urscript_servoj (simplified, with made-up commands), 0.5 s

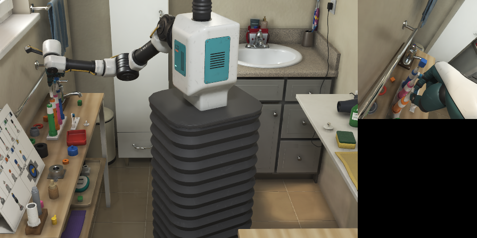R joints 19 46 82 4 -104 107, 395 -640 247, 19 -11 -98, -47 -88 1, 0, tips 15 37 124, 16 56 125, 6 45 63, -10 43 56, -22 42 51. Torso joints 426. Base. Camera 745 1368 1040, -39 -81 -44, -90 44 0
servoj([0.3240, 0.8037, 1.4359, 0.0692, -1.8163, 1.8636])
rq_move(255)
set_thumb([0.015, 0.037, 0.124])
set_index([0.016, 0.056, 0.125])
set_middle([0.006, 0.045, 0.063])
set_ring([-0.010, 0.043, 0.056])
set_little([-0.022, 0.042, 0.051])
set_torso([0.426])
set_base([0.000, 0.000, 0.0000])

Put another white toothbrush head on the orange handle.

servoj([0.3185, 0.7962, 1.4196, 0.0667, -1.7995, 1.8657])
set_thumb([0.016, 0.035, 0.124])
set_index([0.016, 0.059, 0.125])
set_middle([0.006, 0.045, 0.062])
set_little([-0.021, 0.042, 0.051])
set_base([0.000, 0.000, -0.0001])
